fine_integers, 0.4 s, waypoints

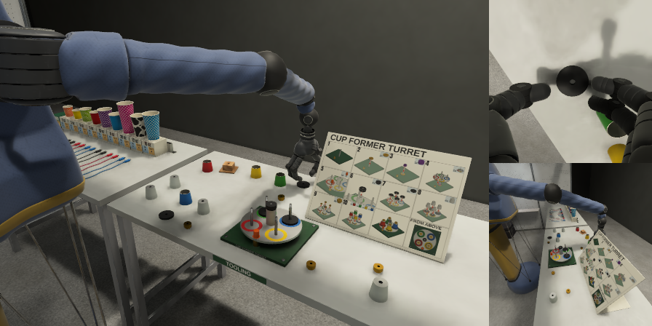R 1008 -376 42, 0 1 -100, -90 43 1, 53, tips 0 -39 163, 15 37 164, -15 37 164. Base. Camera -248 -944 710, 75 53 -40, 57 -82 -2
100763,-37611,4199,-16709,26596,136,5318,0,-3878,16293,1517,3706,16433,-1517,3674,16425,0,0,0

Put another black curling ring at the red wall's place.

100775,-37352,832,-16708,26585,20,5333,0,-3884,16290,1517,3714,16424,-1517,3611,16389,0,-2,0
